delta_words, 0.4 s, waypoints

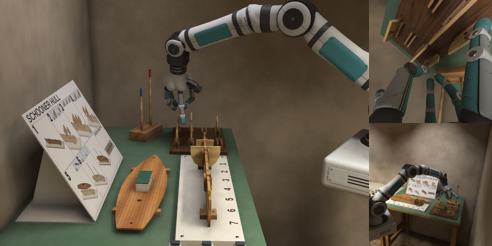R -18 385 1523, 2 93 36, -98 -5 17, 19, tips 0 -17 147, 111 -36 131, 10 15 147, -10 14 146, -111 -36 131. Base. Camera 517, 0 28 96, 100 -1 0

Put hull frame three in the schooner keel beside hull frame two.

R left 4 down 2 away 16 tipaway 3 ccw 9 tipright 3 close 1t500500501i503499497m500499500r500500500l498499498
